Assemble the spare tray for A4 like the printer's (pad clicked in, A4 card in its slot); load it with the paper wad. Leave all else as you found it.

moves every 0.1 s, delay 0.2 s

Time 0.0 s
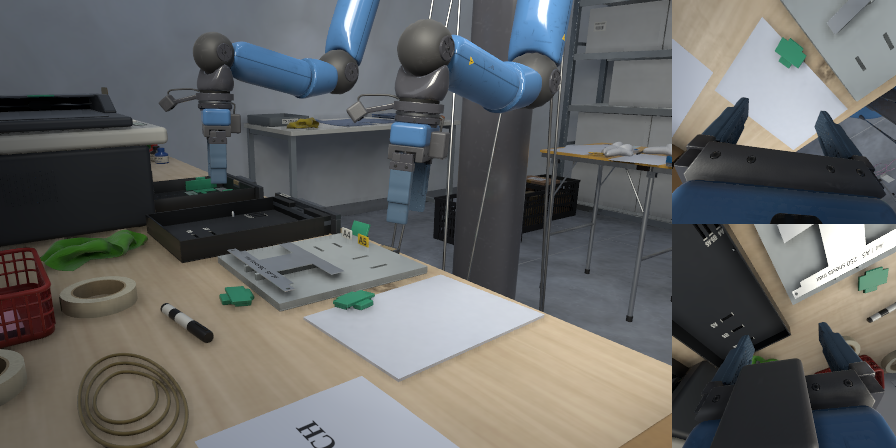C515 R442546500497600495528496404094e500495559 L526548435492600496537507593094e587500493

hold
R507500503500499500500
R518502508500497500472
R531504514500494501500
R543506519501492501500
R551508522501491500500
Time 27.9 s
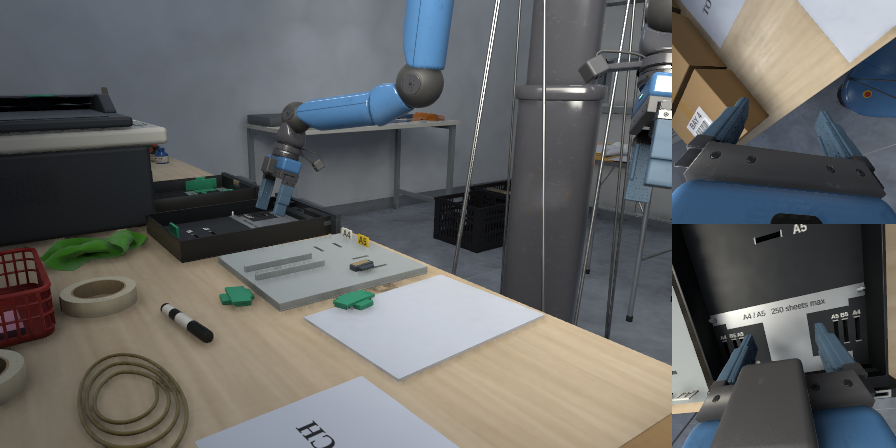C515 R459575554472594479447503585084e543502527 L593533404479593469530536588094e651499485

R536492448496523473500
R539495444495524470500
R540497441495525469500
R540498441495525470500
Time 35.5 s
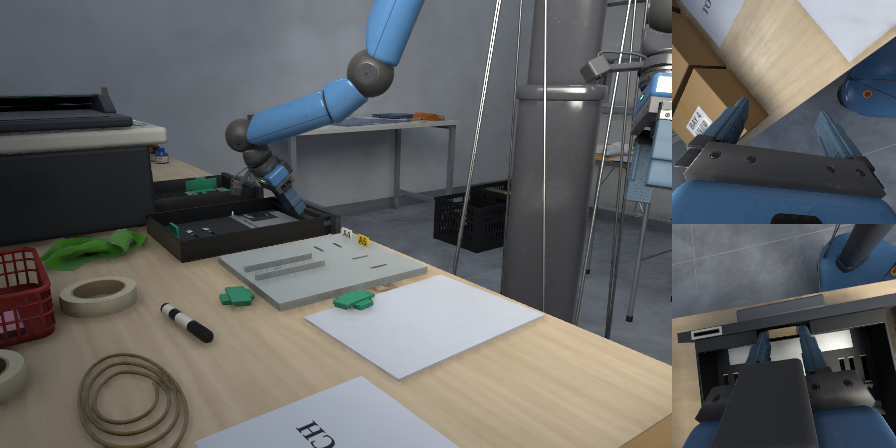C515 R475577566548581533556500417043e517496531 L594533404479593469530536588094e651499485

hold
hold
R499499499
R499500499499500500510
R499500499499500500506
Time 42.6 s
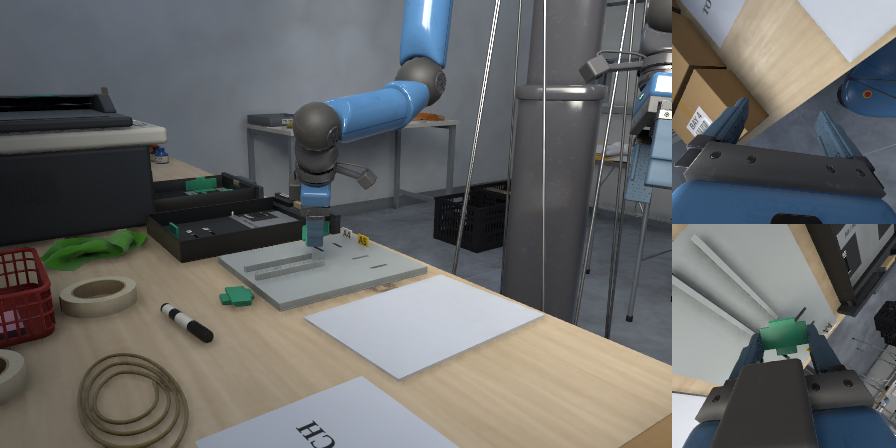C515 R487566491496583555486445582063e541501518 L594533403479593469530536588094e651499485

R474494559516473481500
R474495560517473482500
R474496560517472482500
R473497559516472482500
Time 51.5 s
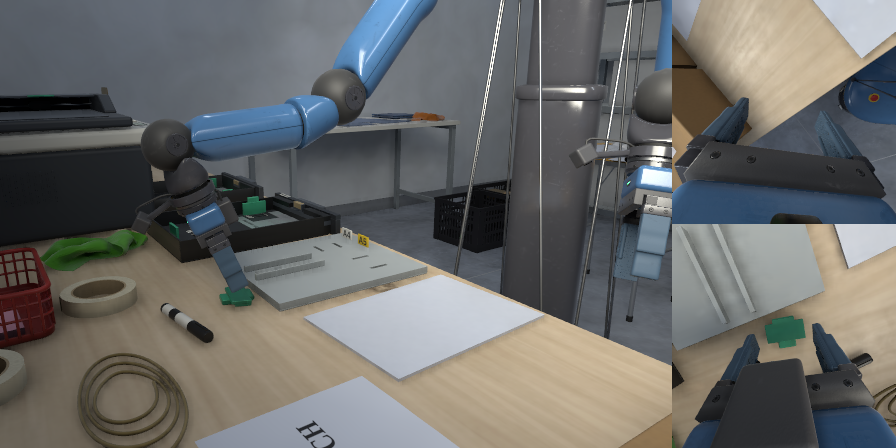C515 R459577447533593513537500407078e501507488 L593560403479593469530536588094e651526485

R500517501
R500513500
R500507500500500500500
hold
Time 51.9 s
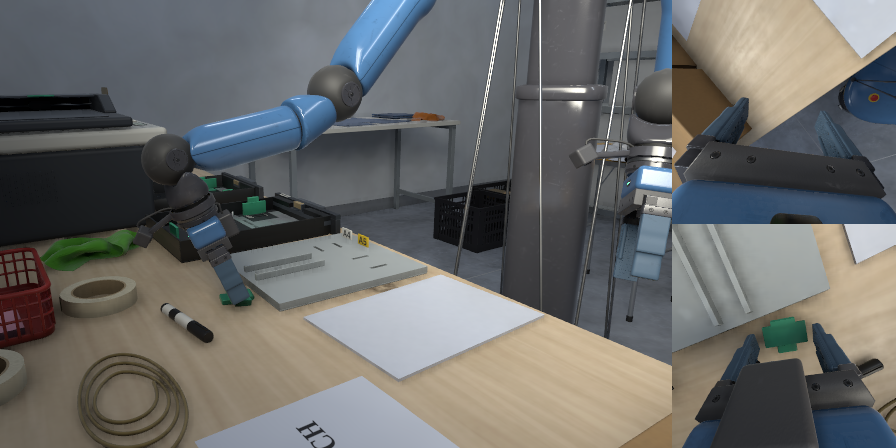C515 R459583447534593513537500407078e499505487 L593560403479593469530536588094e651526485

hold
R500499500500500500473
R500500500
hold
hold
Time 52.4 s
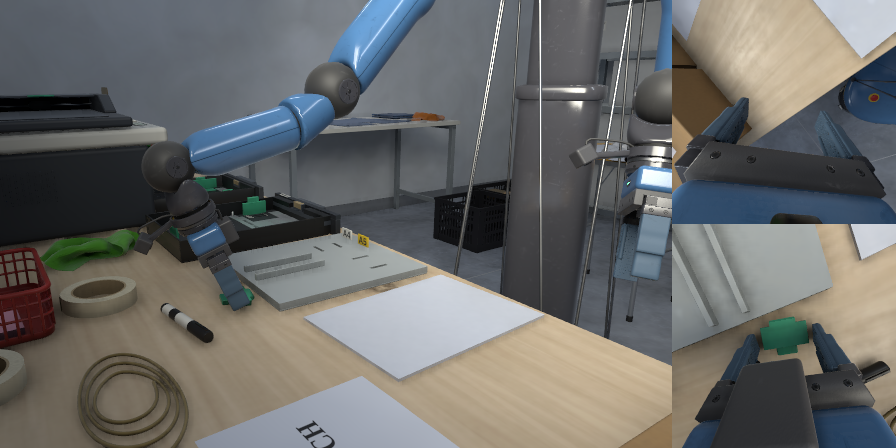C515 R459584447534593513537500407078e498504486 L593560403479593469530536588094e651526485

hold
hold
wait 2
R502489499501502500500
R505477497501507500500
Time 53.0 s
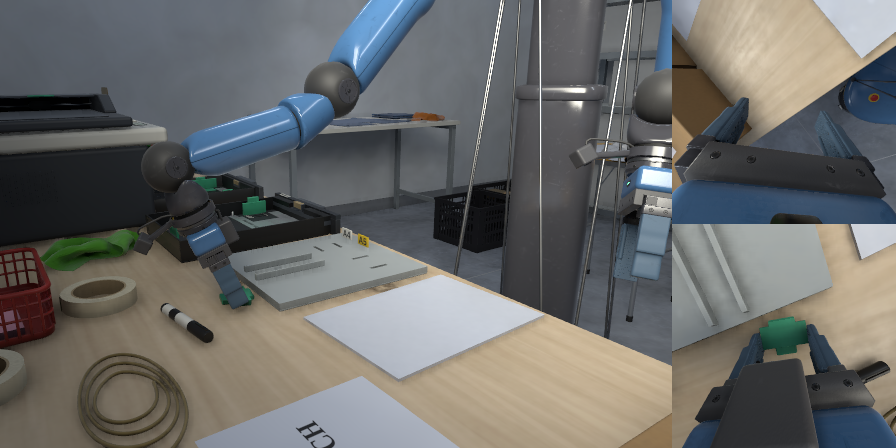C515 R459584447534593513537500407063e498504486 L593560403479593469530536588094e651526485

R513471491502520501500
R522470486504533501500
R527474483506540500500
R529480482507543498500
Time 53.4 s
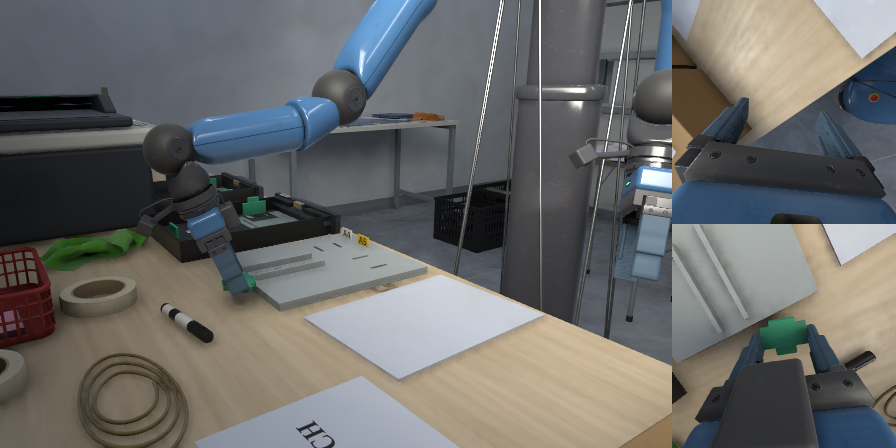C515 R461576445535593510523502403063e502508489 L593560403479593469530536588094e651526485

R530484481507545495500
R530486481507544493500
R530488481508543491500
R529490481509543490500
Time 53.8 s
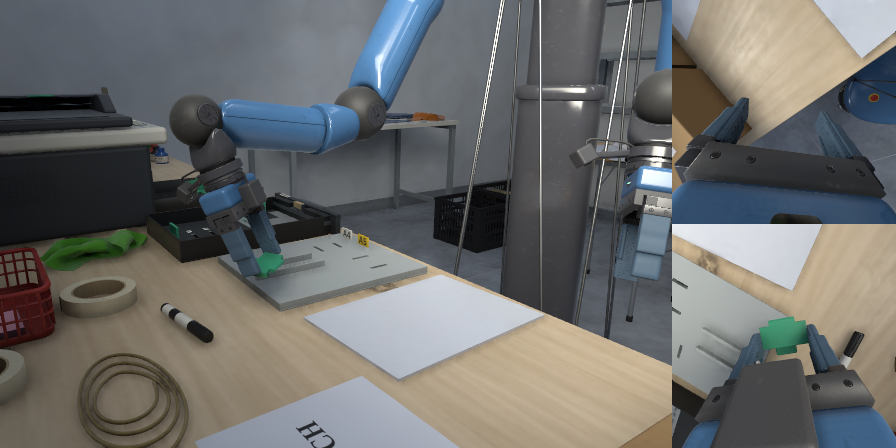C515 R473567438538592495461511409063e511515493 L593560403479593469530536588094e651526485

R529491481509543488500
R529492481510542485500
R528493482511541483500
R528493482511540482500
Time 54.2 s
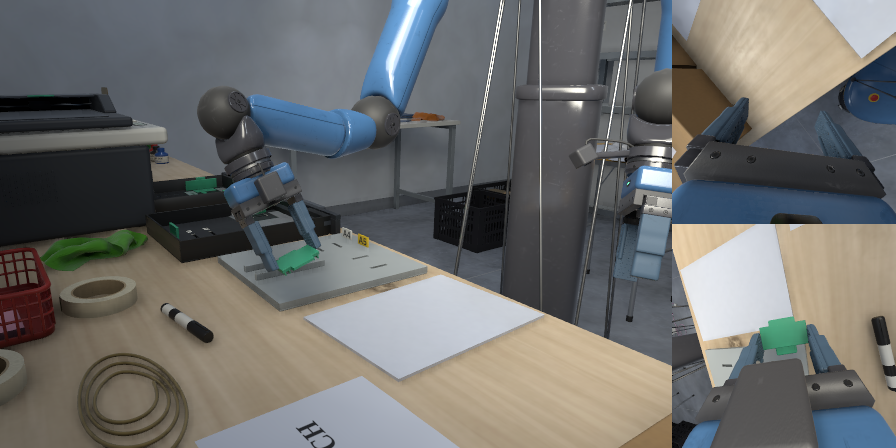C515 R487562429543588480417530453063e518519496 L593560403479593469530536588094e651526485

R529493482512539480500
R529494482513537478500
R528495482514536477500
R528496483515535475500
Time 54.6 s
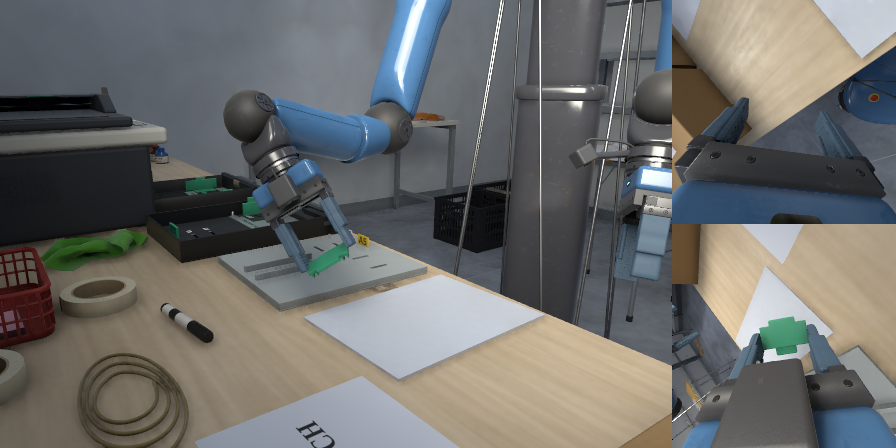C515 R501559420550579465422559520063e525522500 L593560403479593469530536588094e651526485

R528496483516533474500
R527496483517532473500
R527497483518531471500
R528498484518529470500
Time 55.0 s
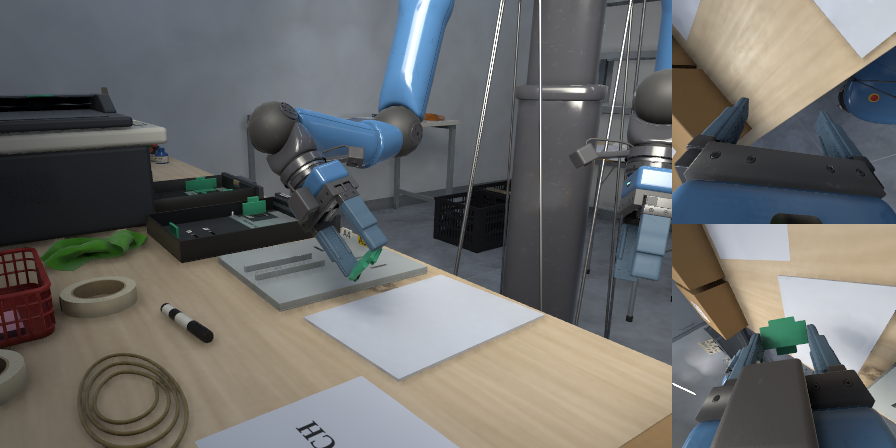C515 R512557414556570455463570561063e529524502 L593560403479593469530536588094e651526485

R528499484519527470500
R527500484520525469500
R526501484520524468500
R525503485519521469500
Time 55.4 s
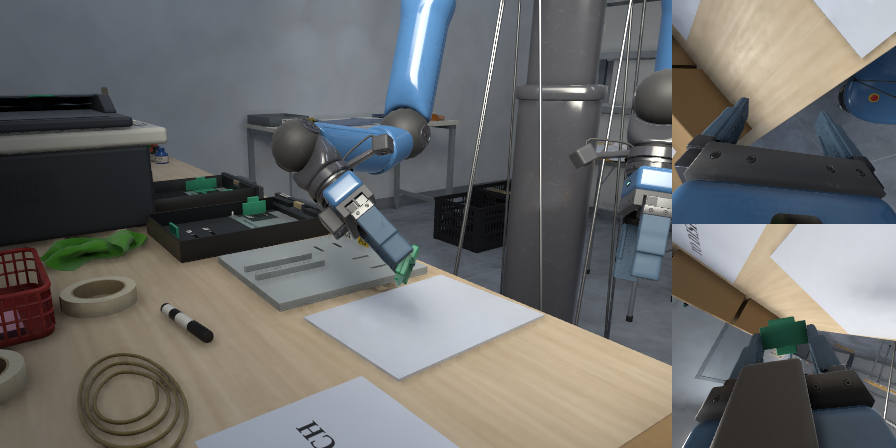C515 R526556405564555446530546583063e533525503 L593560403479593469530536588094e651526485

R519506489516515476500
R512508493511510484500
R506505497505505492500
hold
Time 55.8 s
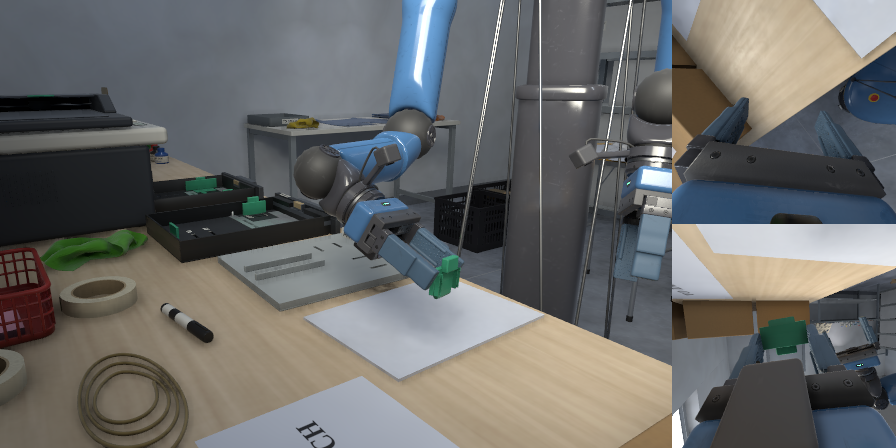C515 R535558400568544442562508578063e535525503 L593560403479593469530536588094e651526485

hold
hold
B499498499
B496494498
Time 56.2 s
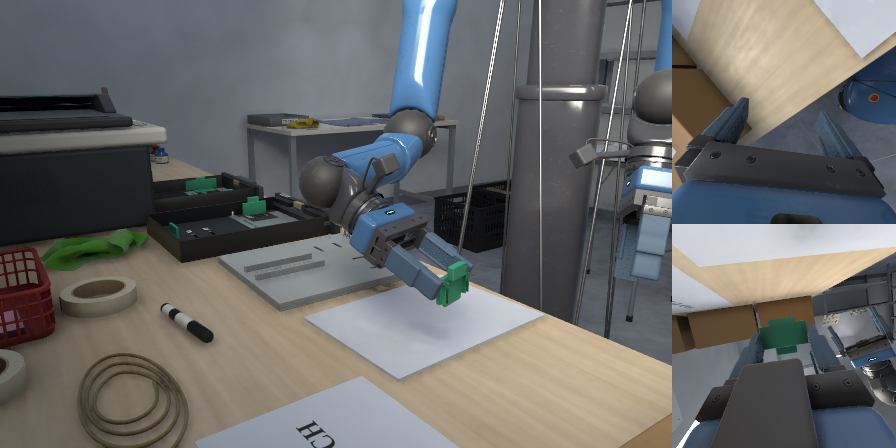C515 R536559399568542440566500575063e535525503 L593560403479593469530536588094e651526485

B492489496
B489484494
B486480492
B483476491
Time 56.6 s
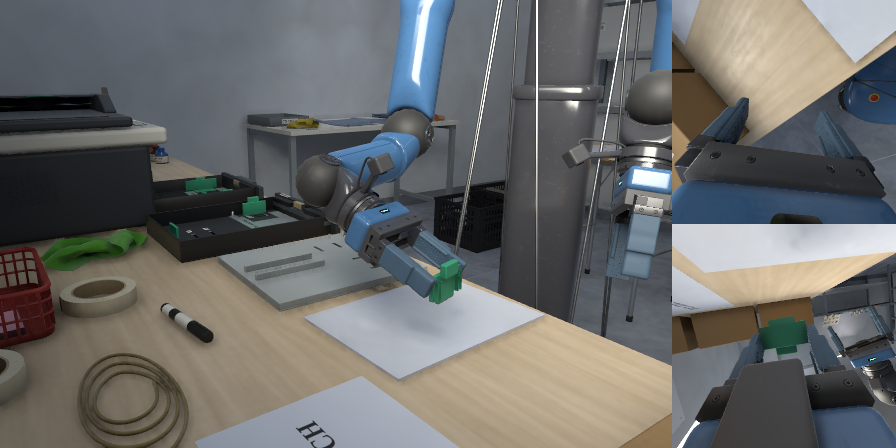C515 R534560403568542440566500575063e534525506 L591560407478593470531536588094e649526487

L500499501 B480472489
B478469488
B476466487
B474463486
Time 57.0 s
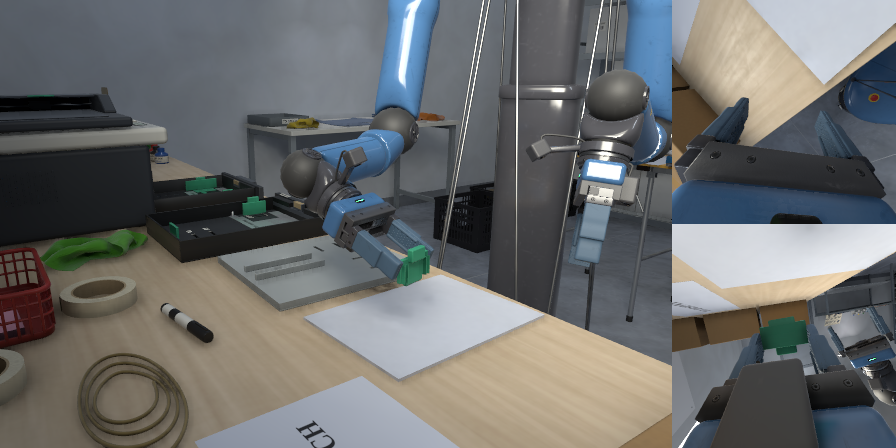C515 R524560420566542438569500573063e527525525 L581560422477593470534536587094e642526501

B472460484
B471459484
B470458483
B469456483
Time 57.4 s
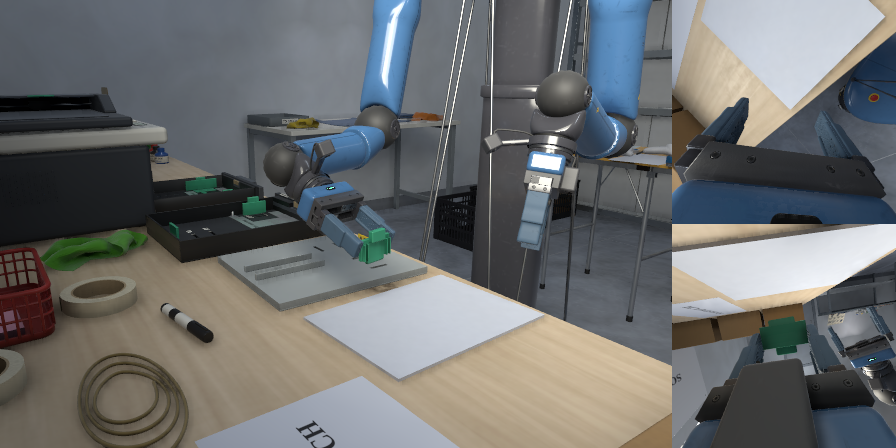C515 R513560441563542435572500570063e522525542 L571560440476593471537536585094e636526514

B468455483
B468455483
B469456482
B470457482
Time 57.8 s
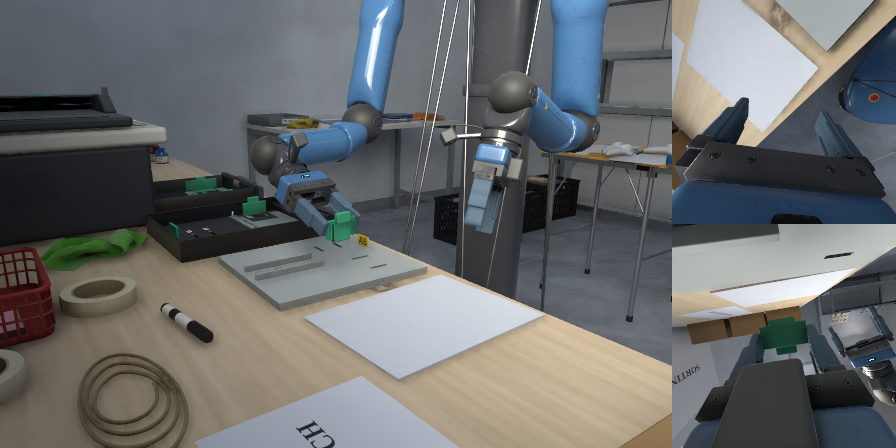C515 R501560468560542432575500566063e514525568 L558560464475593473542536583094e627526534

B470458483
B471460485
R501500499 B473461485
B475464486
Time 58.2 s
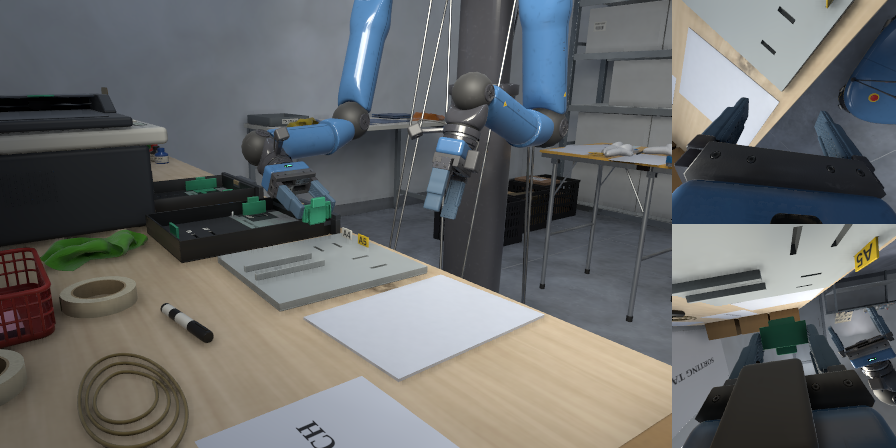C515 R488559498556542428579500561063e508525600 L545560491473593474547536581094e617526560

B477467487
B479470489
B482474490
B484478491
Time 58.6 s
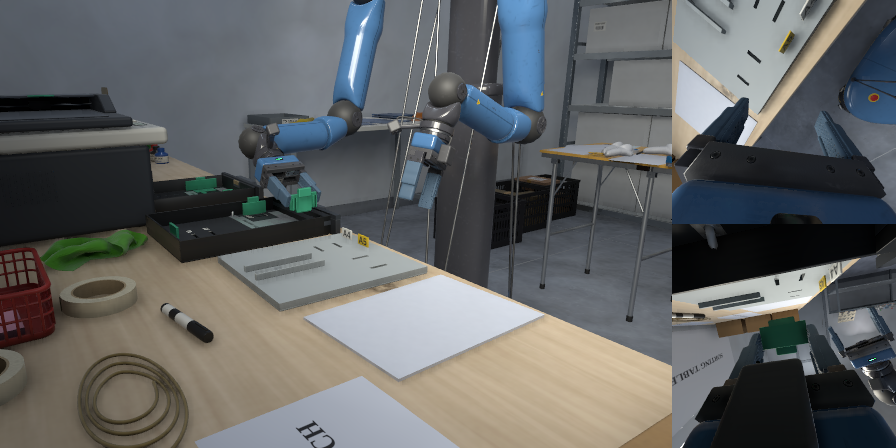C515 R482559517553542426581500558063e505525616 L538560509472593475550536579094e613526572

B487482492
B490486494
B494490497
B497495499
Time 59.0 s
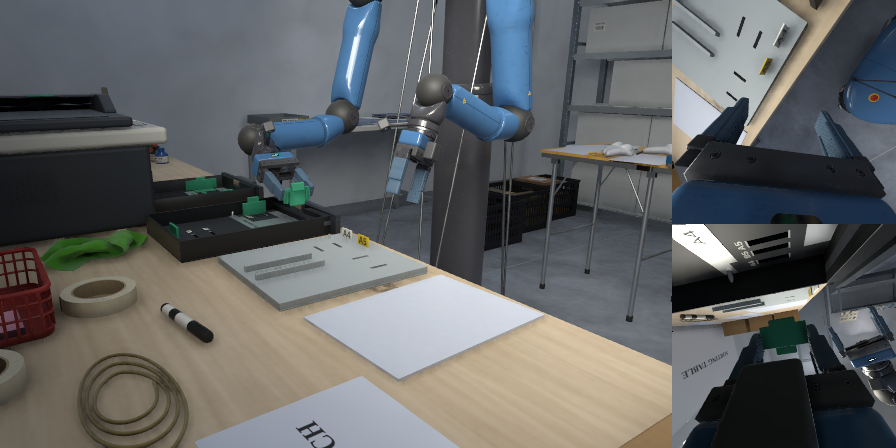C515 R477559531551542425583500556063e503525631 L534560521471593476552536578094e610526584

hold
hold
hold
hold
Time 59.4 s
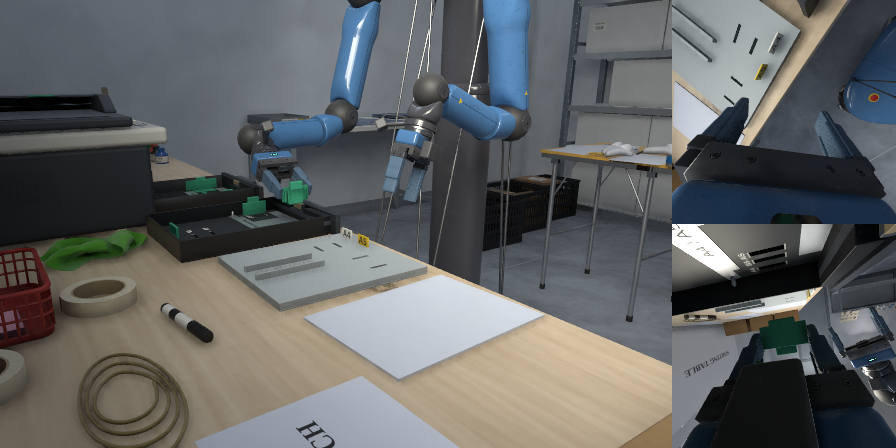C515 R477560533551542425583500556063e503525634 L533560523471593476552536577094e609526586

hold
R500509501
R501520500
R501525499500500501500
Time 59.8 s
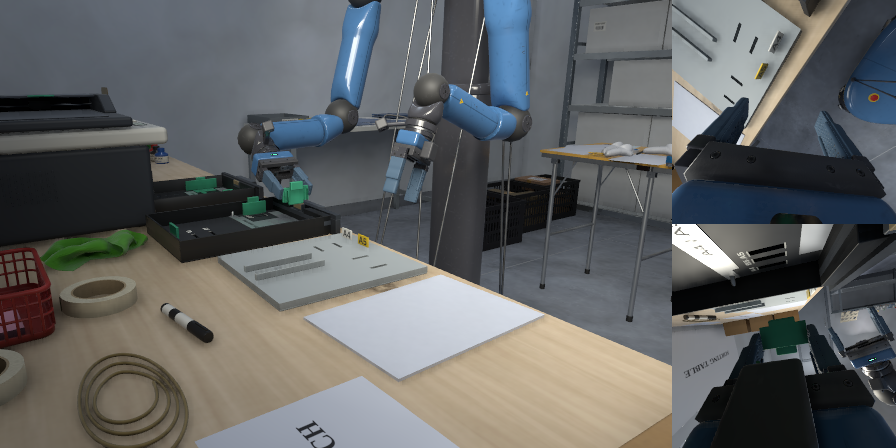C515 R477560533551542425583500556063e503525634 L533560523471593476552536577094e609526586

R501527499
R501526500
R501522500
R500514500501500500500
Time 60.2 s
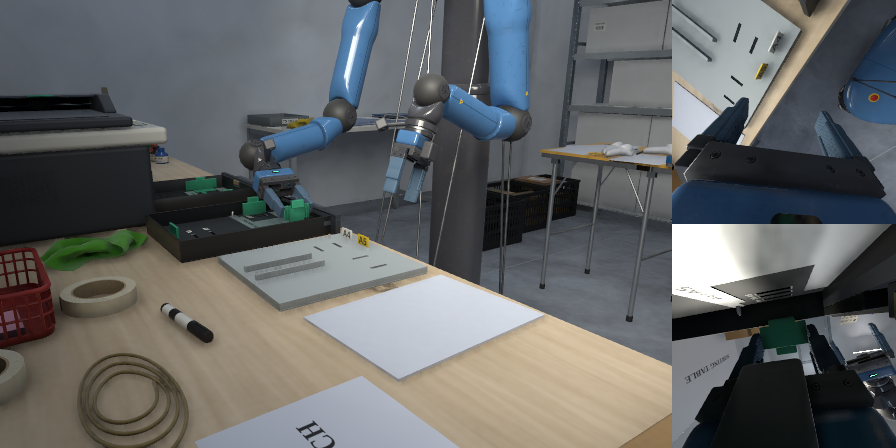C515 R477571533551542425583501556063e501525633 L533560523471593476552536577094e609526586

R499508500
R500506500
R500506500
R500504500
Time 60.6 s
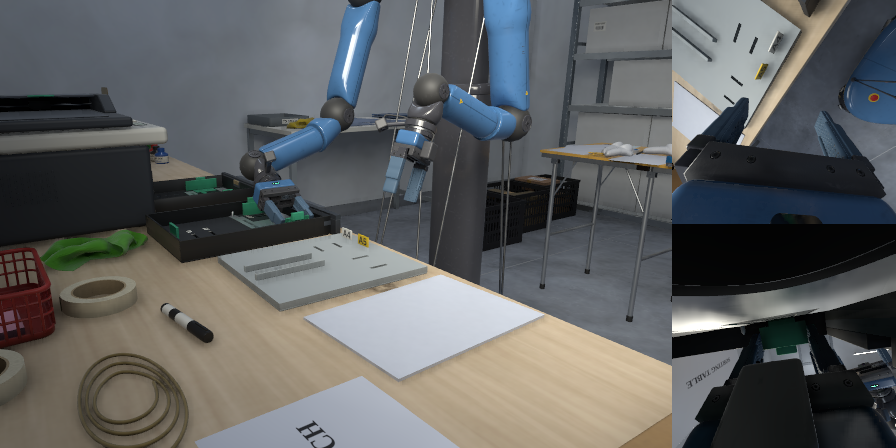C515 R477577533551543425583500556063e500524631 L533560523471593476552536577094e609526586

hold
hold
hold
hold
R500500500500500500510
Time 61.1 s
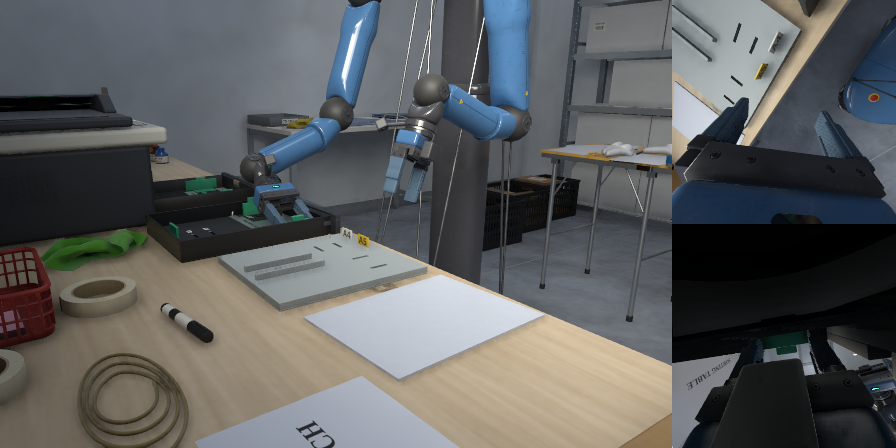C515 R477579533550543425583500556063e499524630 L533560523471593476552536577094e609526586

R500500500500500500509
hold
hold
hold
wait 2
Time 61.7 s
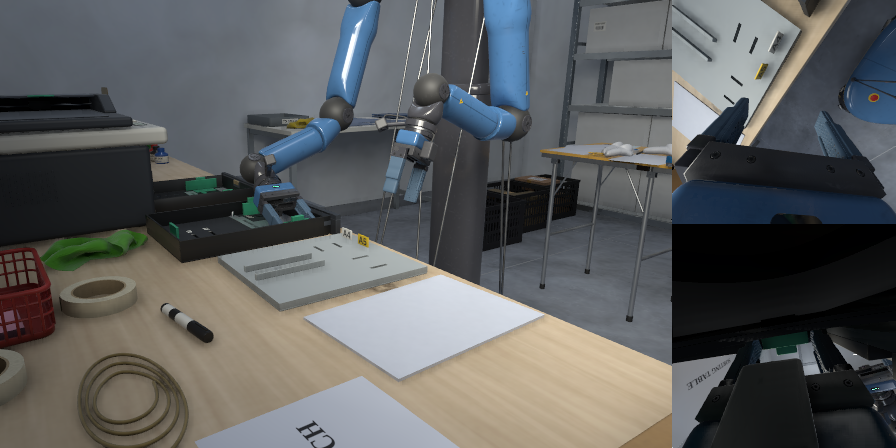C515 R477579533550543425583500556072e499524630 L533560523471593476552536577094e609526586

hold
R500487500 L502497489498502499500
R501474500500500501500 L505493477497505497500
R504469500501497504500 L507489464495508495500
R507471498502493509478 L509486454493511493500
R513480495504486518500 L510485447492512492500
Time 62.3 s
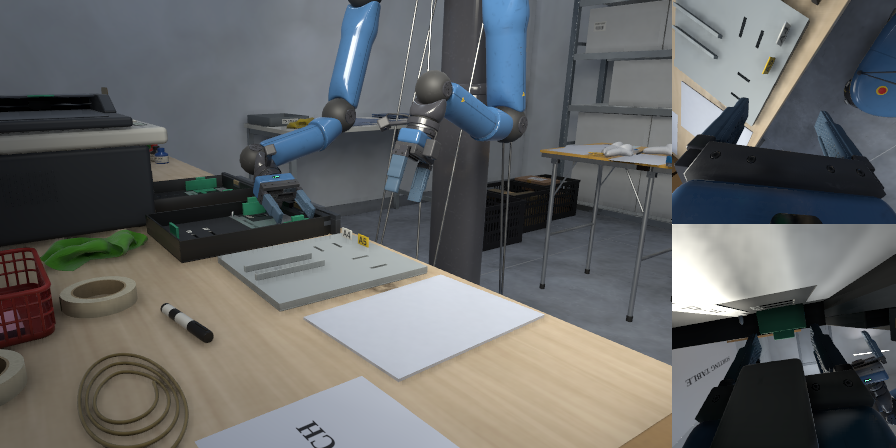C515 R478570533550545426582502557072e502525633 L535557513473593474559537572094e604527584

R519490494506479527500 L510486444492513492500
R520496493506476531500 L510487443492513492500
R520499493507476531500 L511488444492513492500
R519502493507477531500 L511492448492512492500
